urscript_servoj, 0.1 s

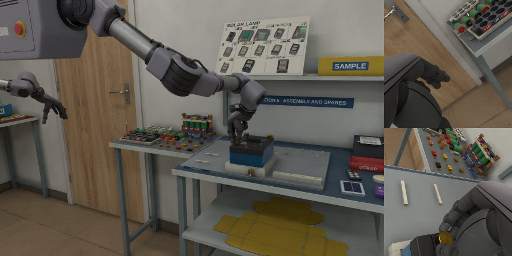R joints 2 53 78 86 -67 -66, 420 -533 127, 0 0 -100, 66 75 -1, 13, tips 14 33 124, 22 61 125, 5 61 125, -12 43 56, -28 40 51. L joints -53 52 136 1 -46 51, 274 360 178, 0 0 -100, -100 0 0, 96, tips 15 12 123, 26 -105 124, 5 -106 125, -16 -106 122, -40 -102 103. Torso joints 569. Base. Camera -634 -919 451, 85 47 -23, 48 -88 -3
servoj([0.0323, 0.9192, 1.3674, 1.5070, -1.1730, -1.1574]) # right
rq_move(220) # right
set_thumb([0.014, 0.033, 0.124]) # right
set_index([0.022, 0.061, 0.125]) # right
set_middle([0.005, 0.061, 0.125]) # right
set_ring([-0.012, 0.043, 0.056]) # right
set_little([-0.028, 0.040, 0.051]) # right
servoj([-0.9180, 0.8995, 2.3686, 0.0089, -0.8019, 0.8938]) # left
rq_move(0) # left
set_thumb([0.015, 0.012, 0.123]) # left
set_index([0.026, -0.105, 0.124]) # left
set_middle([0.005, -0.106, 0.125]) # left
set_ring([-0.016, -0.106, 0.122]) # left
set_little([-0.040, -0.102, 0.103]) # left
set_torso([0.569])
set_base([0.000, 0.000, 0.0000])

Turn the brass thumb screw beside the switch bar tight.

servoj([-0.1122, 0.9667, 1.5011, 1.4482, -0.9328, -0.8350]) # right
rq_move(255) # right
set_thumb([0.019, 0.058, 0.114]) # right
set_index([0.021, 0.046, 0.120]) # right
set_middle([0.005, 0.049, 0.119]) # right
set_ring([-0.012, 0.042, 0.056]) # right
set_little([-0.027, 0.040, 0.051]) # right
servoj([-0.9171, 0.8970, 2.3686, 0.0085, -0.8028, 0.8910]) # left
set_base([0.000, 0.000, 0.0001])
